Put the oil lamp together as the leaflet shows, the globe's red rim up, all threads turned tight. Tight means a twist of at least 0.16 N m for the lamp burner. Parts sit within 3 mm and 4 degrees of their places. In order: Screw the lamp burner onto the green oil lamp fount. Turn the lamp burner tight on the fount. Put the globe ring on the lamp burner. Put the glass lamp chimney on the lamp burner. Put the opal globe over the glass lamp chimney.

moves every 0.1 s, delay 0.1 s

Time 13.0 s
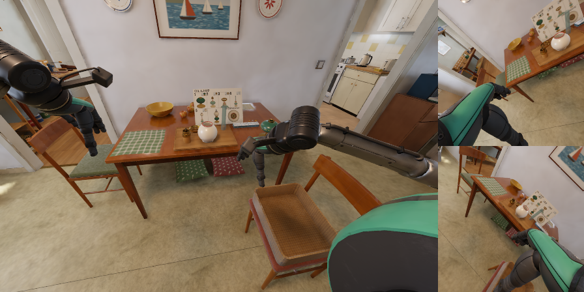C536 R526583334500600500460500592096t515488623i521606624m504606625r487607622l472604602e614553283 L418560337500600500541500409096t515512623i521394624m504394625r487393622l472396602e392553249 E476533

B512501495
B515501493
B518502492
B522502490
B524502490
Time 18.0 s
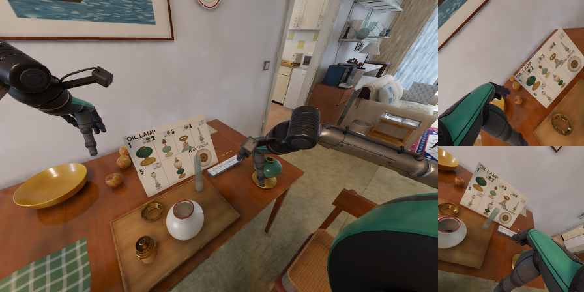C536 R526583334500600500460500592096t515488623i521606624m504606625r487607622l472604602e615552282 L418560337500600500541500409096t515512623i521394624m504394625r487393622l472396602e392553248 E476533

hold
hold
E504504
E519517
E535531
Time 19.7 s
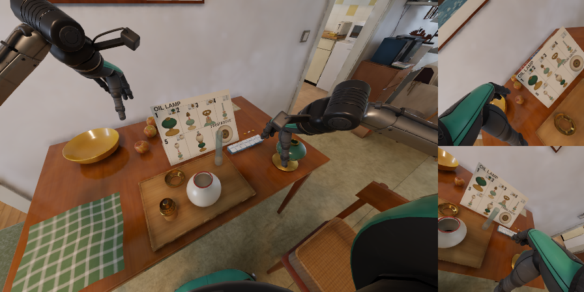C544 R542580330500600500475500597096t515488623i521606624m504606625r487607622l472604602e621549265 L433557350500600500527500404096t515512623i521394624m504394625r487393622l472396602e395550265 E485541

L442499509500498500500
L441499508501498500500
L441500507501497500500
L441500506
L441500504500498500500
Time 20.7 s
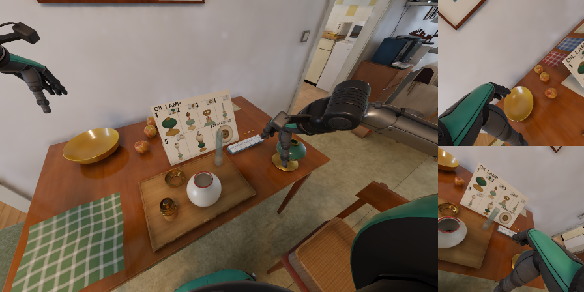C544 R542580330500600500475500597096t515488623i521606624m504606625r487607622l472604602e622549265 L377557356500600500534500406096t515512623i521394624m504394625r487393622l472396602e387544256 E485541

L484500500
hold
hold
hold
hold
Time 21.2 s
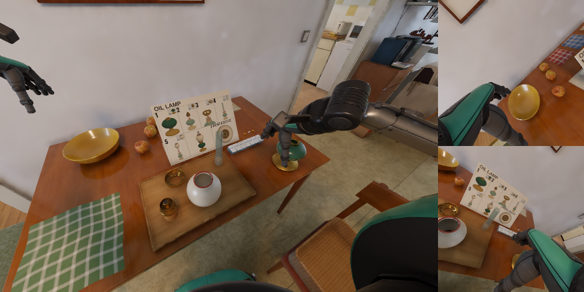C544 R542580330500600500475500597096t515488623i521606624m504606625r487607622l472604602e622549265 L366557356500600500535500406096t515512623i521394624m504394625r487393622l472396602e387543257 E485541

R500500500
R500502501
R501506503499500502500e497512498
R501511506498500503500e495521498
R498515508496500504500e492532500
R493521509495499505500e487537502
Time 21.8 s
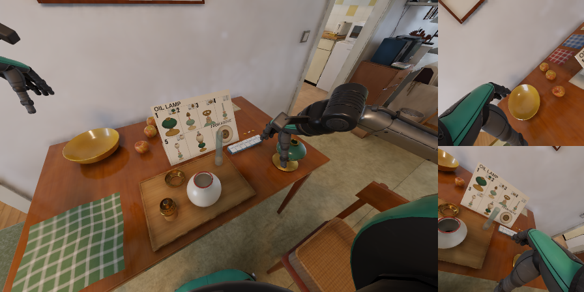C544 R542582331498600499475500597096t515488623i521606624m504606625r487607622l472604602e621554264 L366558356500600500535500406096t515512623i521394624m504394625r487393622l472396602e387543257 E485541

R485525508495497506500e481543504
R474529507495493507500e474546507
R460530505495490507500e466549513
R446529502496486506500e457547518
R433525497497482505500e450543522
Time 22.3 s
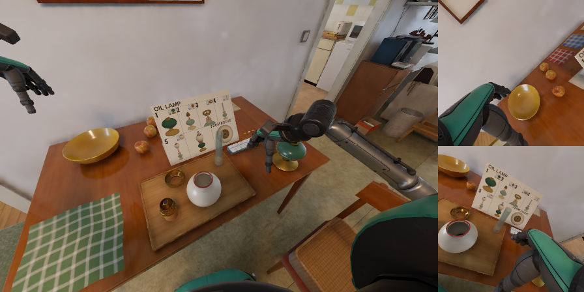C544 R532595335488599489466507594096t515488623i521606624m504606625r487607622l472604602e610574268 L366557356500600500535500406096t515512623i521394624m504394625r487393622l472396602e387543257 E485541

R421519491499478504500e444536525
R413511484501475503500e440528528 L499500499
R410503478504473501500e438520528
R413497474507473500500e438512527
R420493470509474499500e442505523
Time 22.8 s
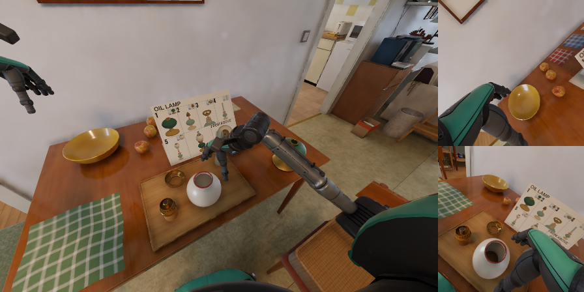C544 R493603329490598482433506574096t515488623i521606624m504606625r487607622l472604602e582591281 L366557356500600500535500406096t515512623i521394624m504394625r487393622l472396602e387543257 E485541

R429491468510475499500
R441489469510478498500
R454490474509482498500
R467492480507487498500
R480495486505492499500
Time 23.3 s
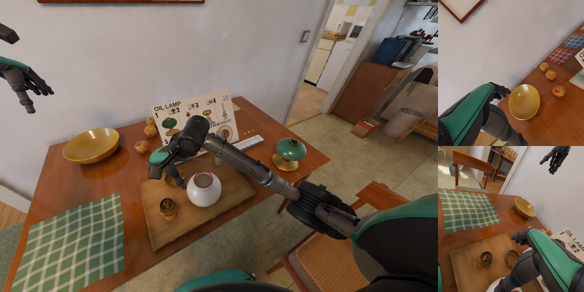C544 R460599316499600495409501542096t515488623i521606624m504606625r487607622l472604602e556590291 L366557356500600500535500406096t515512623i521394624m504394625r487393622l472396602e387543257 E485541

R491498493
R498499498501499501500
hold
hold
hold
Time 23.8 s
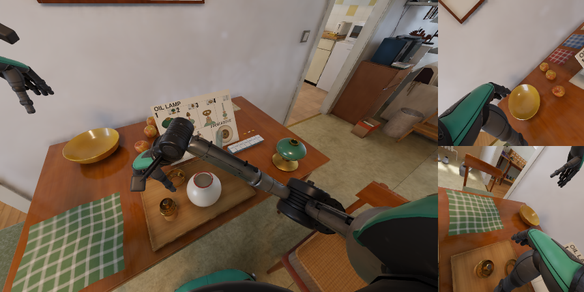C544 R455598312500600500406500535096t515488623i521606624m504606625r487607622l472604602e552589292 L366557356500600500535500406096t515512623i521394624m504394625r487393622l472396602e387543257 E485541

R500510500t500503501i500497501m500496500r500496500l500497501
R500522499t500508502i500496501m500498500
R499537499t500502501i500499501m500498500r500499500l500499500
R499544499t500507502i500496501m500497500r500499500l500500501
R500543499t500498499i500499500m500498500l501498502
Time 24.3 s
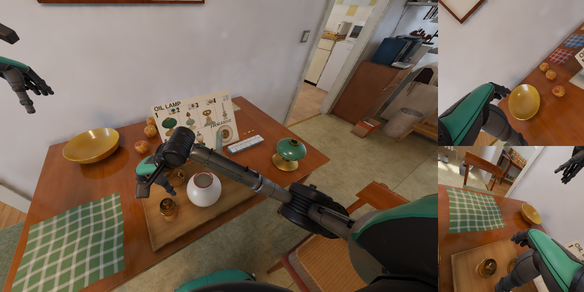C544 R454606312500600500406500535095t515493625i521603625m504604625r488603622l472602603e554591290 L366557356500600500535500406096t515512623i521394624m504394625r487393622l472396602e387543257 E485541

R500535499500500500500m500499500r500499500
R500521499l500501500
R500510500t500498500i500505499
Rl499502499
hold
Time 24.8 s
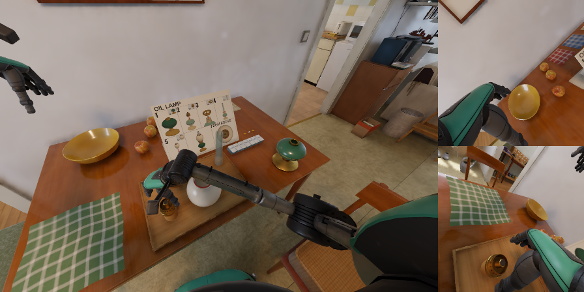C544 R454621312500600500406500535094t515491624i521598627m504602625r488603622l472601604e557595285 L366557356500600500535500406096t515512623i521394624m504394625r487393622l472396602e387543257 E485541

R500500500
hold
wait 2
R502506498t500506500i500495500m500494500r500495500l501497502
R504514497t500512500i500489500m500489500r500489500l501493504
R504520498t500512500i500489500m500488500r500488500l501491504
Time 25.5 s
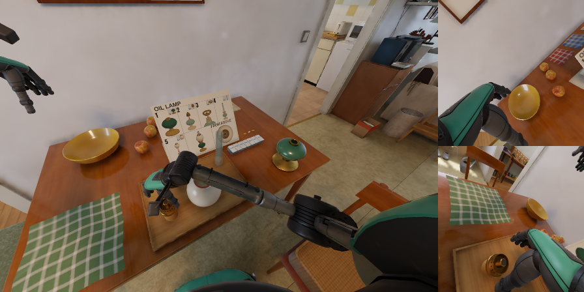C544 R455623312500600500406500535088t515495625i521598626m504598625r488599622l472600605e557595285 L366557356500600500535500406096t515512623i521394624m504394625r487393622l472396602e387543257 E485541

R502521499t500511500i500490500m500488500r500488500l500490504
R500521500t500505500i500498500m500498500r500494500
R500518500t500518500i500491500m500495500r500496500l500495501
R500511500t500502500i500497500m500498500
Rt500508500i500496500m500496500
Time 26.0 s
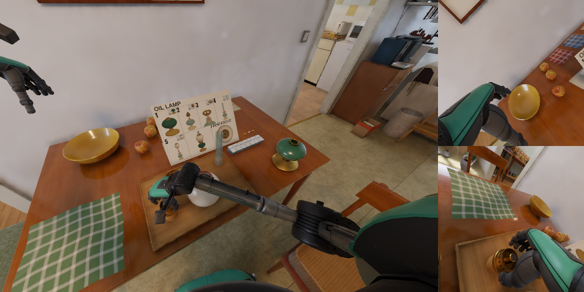C544 R455632311500600500406500535056t515514625i521584626m504586625r488586622l473587610e559597282 L366557356500600500535500406096t515512623i521394624m504394625r487393622l472396602e387543257 E485541

Rt500494500i500501500m500499500
hold
hold
Rt500504500i500496500m500495500r500495500l500495500
Rt500504500
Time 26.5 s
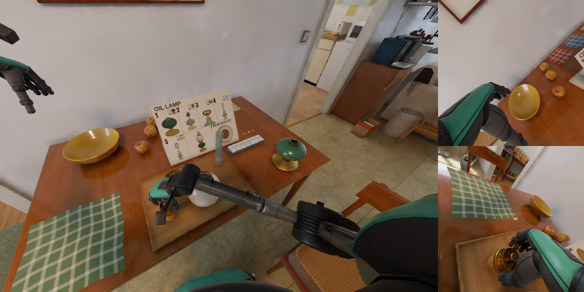C544 R455633311500600500406500535059t515510625i521584626m504584625r488585622l473587609e559597282 L366557356500600500535500406096t515512623i521394624m504394625r487393622l472396602e387543257 E485541

Rt500504500i500496500m500495500r500495500l500495500
Rt500504500i500495500m500495500r500495500l500495500
Ri500495500m500495500r500495500l500495500
Rt500504500i500494500m500495500r500495500l500495500
Rt500499500i500494500m500495500r500495500l500495500
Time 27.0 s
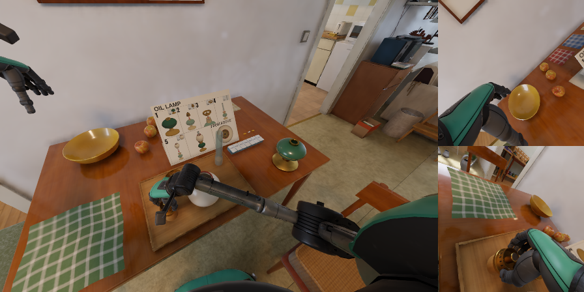C544 R455633311500600500406500535045t515516625i521576626m504576625r488577622l473578609e559597282 L366557356500600500535500406096t515512623i521394624m504394625r487393622l472396602e387543257 E485541

Rt500500499i500498500m500499500r500494500l500495500
Rt500510498i500496499m500498499r500495500l500495500
Rt501520497i500493498m500498499l500497500
Rt501524495i500489497m500495498
Rm500494498r500499500
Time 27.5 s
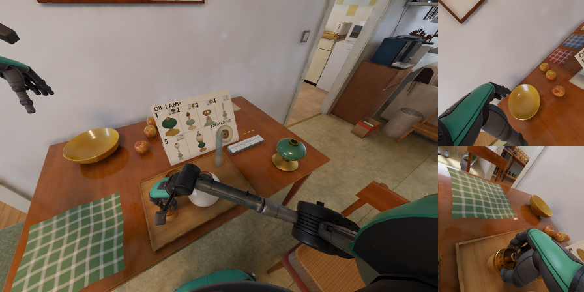C544 R455633311500600500406500535042t515518624i521574626m504575625r488569622l472571609e559597282 L366557356500600500535500406096t515512623i521394624m504394625r487393622l472396602e387543257 E485541

Ri499486497m500491498r500498500l500499500
Rt502520496
hold
hold
hold
R500490500
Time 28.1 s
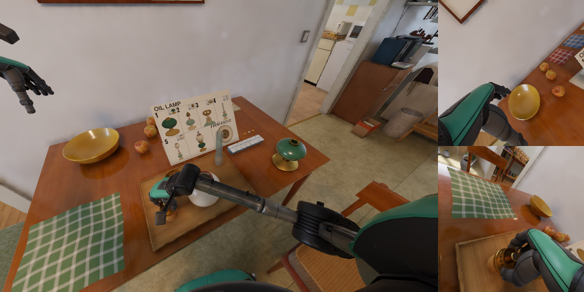C544 R455633311500600500406500535041t515519624i521574625m503575625r488568622l472570609e559597282 L366557356500600500535500406096t515512623i521394624m504394625r487393622l472396602e387543257 E485541

R500480500
R500473500
R501473500
R501470500
R503466502t500521495i500489498r500497499
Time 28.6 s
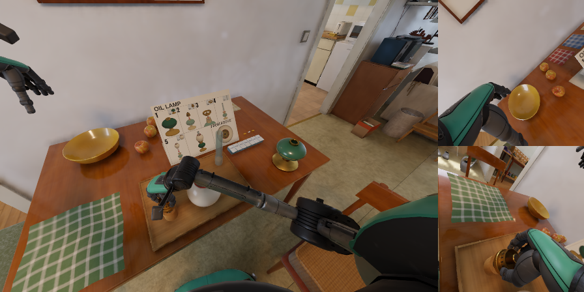C544 R455624311500600500406500535040t516519624i521573625m503575626r488568622l472570609e559596284 L366557356500600500535500406096t515512623i521394624m504394625r487393622l472396602e387543257 E485541

R510460506500499500500
R520455511
R530457515500499500500
R537462519 L501499500
R543469522500499500500
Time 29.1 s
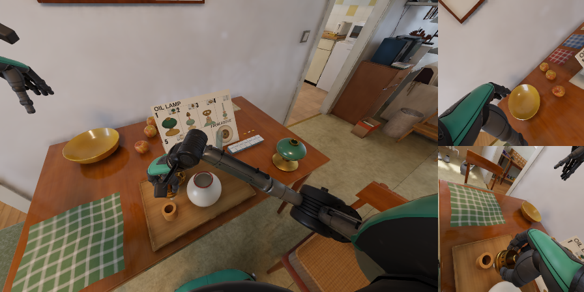C544 R462605315500600500406499534038t516519624i521571625m503575626r487568622l472570609e561591290 L366557356500600500535500406096t515512623i521394624m504394625r487393622l472396602e387543257 E485541

R546474524
R548479524499498499500
R549482525t498521495i499492498r501496499
R549485525
R550487526
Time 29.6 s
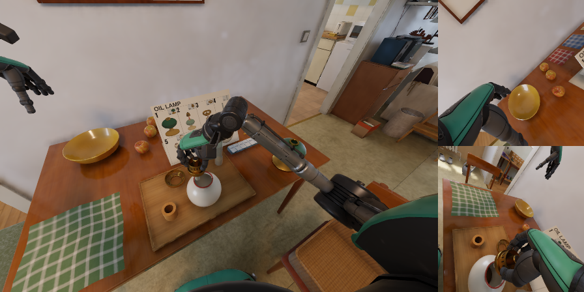C544 R485592326500600500405500532038t516519624i521571625m503575626r487568622l472570609e577585292 L366557356500600500535500406096t515512623i521394624m504394625r487393622l472396602e387543257 E485541

R551489526500499500500
R551491526
R551493526500499499500
R550494527500499499500
R551496526
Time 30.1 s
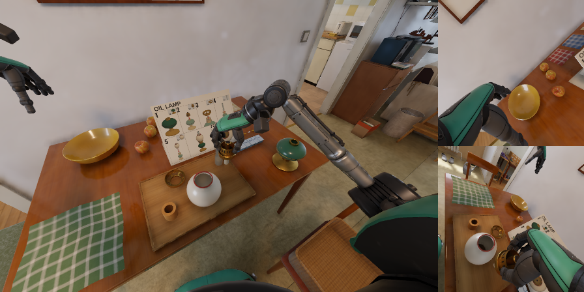C544 R510587339499600500405499531039t516519624i521571625m503575626r488568622l472570609e592578288 L366557356500600500535500406096t515512623i521394624m504394625r487393622l472396602e387543257 E485541

R551497526500499499500
R551498526
R551498527m501491497
R551500526500499500500
R551501526
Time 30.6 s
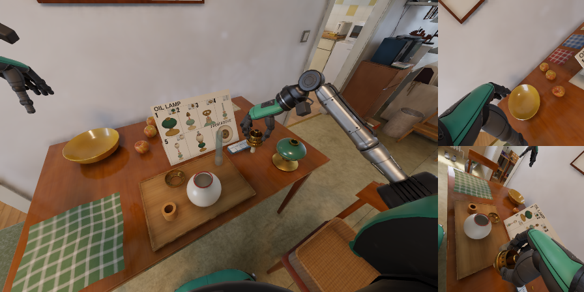C544 R535586352500600500404500529039t516519624i521571625m503575626r488568622l472570609e601572284 L366557356500600500535500406096t515512623i521394624m504394625r487393622l472396602e387543257 E485541

R551502526500499499500
R551502526
R551503526500499499500
R551505526t497520495
R550507526
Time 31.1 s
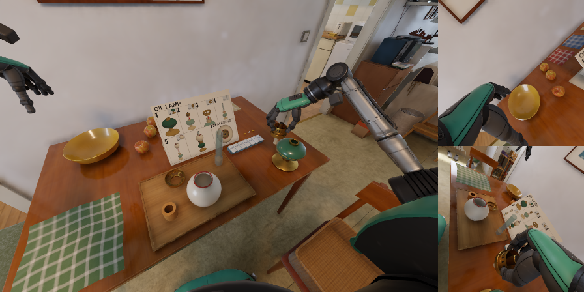C544 R561587365499600500404499527039t516519624i521571625m503575625r488568622l472570609e603567286 L366557356500600500535500406096t515512623i521394624m504394625r487393622l472396602e387543257 E485541

R550509525500499499500
R548511524
R544513523
R533516517501499499500
R521517511t500521496i500493499
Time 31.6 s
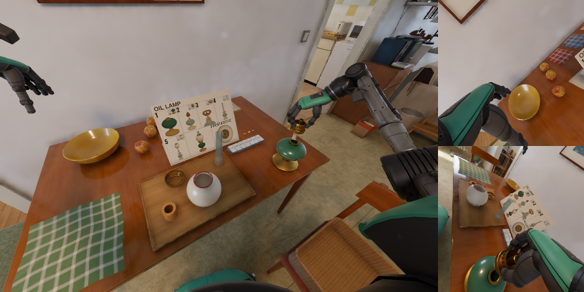C544 R585592377499600499403499526039t514519624i521570625m504575625r488568622l472570609e599560295 L366557356500600500535500406096t515512623i521394624m504394625r487393622l472396602e387543257 E485541

R509512505
R503505502
hold
R500500500
hold
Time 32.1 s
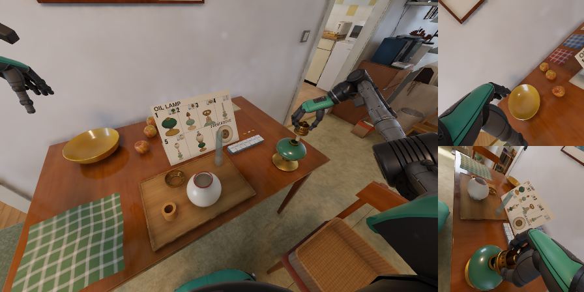C544 R591597380500600500403500525039t515519624i521570625m504575625r488568622l472570609e596557298 L366557356500600500535500406096t515512623i521394624m504394625r487393622l472396602e387543257 E485541

R500500500
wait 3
R497500498
R494501497
R492504497
R493507497
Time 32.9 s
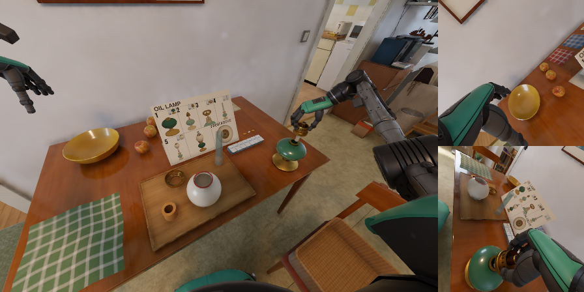C544 R590598380500600500403500525039t515519624i521570625m504575625r488568622l472570609e596559297 L366557356500600500535500406096t515512623i521394624m504394625r487393622l472396602e387543257 E485541

R496512498
R499516499
R500519499
R500518499
R499514500t501521495m501491497
